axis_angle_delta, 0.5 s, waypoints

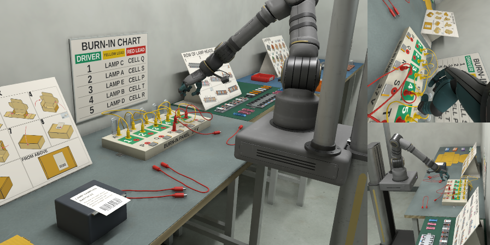R 488 -61 158, 37 -26 -89, 60 80 1, 12, tips 14 22 91, 14 56 92, 5 37 62. Base. Camera -213 1069 499, 51 -80 -32, -84 -54 2

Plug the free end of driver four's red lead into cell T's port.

position: -3.0 -2.2 0.1; rotation: 0.27 0.64 0.72 28.2; gripper: 1.2; thumb: 0.0 0.0 0.0; index: 0.0 0.1 0.0; middle: 0.0 0.0 -0.1
base: 0.0 0.0 0.0
